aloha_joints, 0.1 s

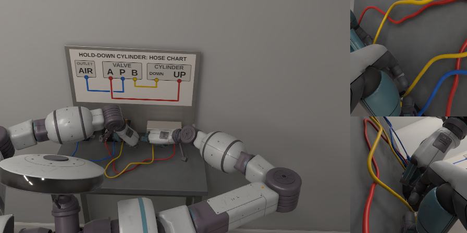R joints -30 98 62 115 130 -23 -82, 736 -327 35, 65 16 -74, 17 92 34, 7, tips 25 39 133, 26 78 135, 8 54 93. L joints 130 13 -87 97 69 -71 -35, 769 -191 35, 67 23 -71, 18 88 45, 7, tips 24 -39 133, 26 -78 135, 8 -54 92. Torso joints 267. Camera -467 -138 995, 81 -20 -55, -21 -98 5
[2.272, 0.230, -1.511, 1.691, 1.212, -1.231, -0.603, 0.06, 0.024, -0.039, 0.133, 0.026, -0.078, 0.135, 0.008, -0.054, 0.092, -0.528, 1.708, 1.087, 2.012, 2.275, -0.393, -1.435, 0.06, 0.025, 0.039, 0.133, 0.026, 0.078, 0.135, 0.008, 0.054, 0.093, 0.267]

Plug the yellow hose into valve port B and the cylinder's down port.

[2.272, 0.230, -1.511, 1.691, 1.212, -1.231, -0.603, 0.02, 0.024, -0.042, 0.133, 0.026, -0.074, 0.135, 0.008, -0.054, 0.092, -0.528, 1.708, 1.087, 2.012, 2.275, -0.393, -1.435, 0.02, 0.024, 0.043, 0.133, 0.027, 0.074, 0.135, 0.008, 0.054, 0.093, 0.267]
